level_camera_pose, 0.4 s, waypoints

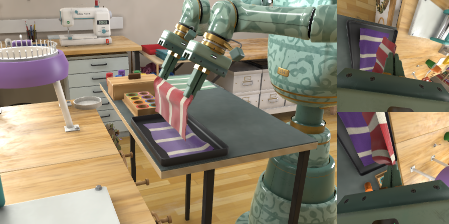R -12 259 1002, -45 88 -17, -82 -48 -31, 2. L 56 260 817, -43 88 -18, -83 -47 -31, 2. Base. Camera 427, 0 35 94, 100 -1 0
R497565500455588483418452469002 L514565454457588482417453469002 B500500500

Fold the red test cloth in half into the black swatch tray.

R490566496450585481421447469000 L507566450451585480420447470000
